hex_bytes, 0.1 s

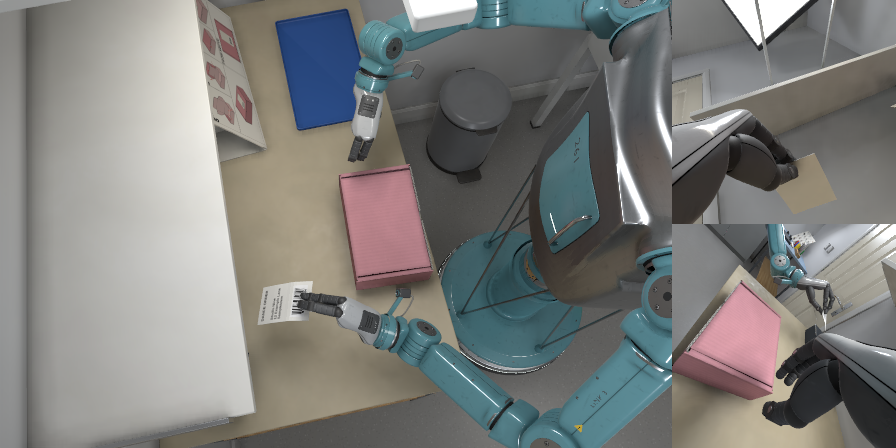R 28 990 552, -17 99 -3, -20 -6 -98, 35, tips 15 22 124, 21 71 126, 4 72 125. L -74 949 210, -91 27 30, 29 96 3, 0, tips 15 -40 124, 20 -49 125, 4 -53 124. Base. Camera 1135, -2 94 35, 100 2 0

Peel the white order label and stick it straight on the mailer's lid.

800800800800800800A2B8008008008008008008008008008FE83679A8087EF7FCFFF800800800800800800800800800800800800
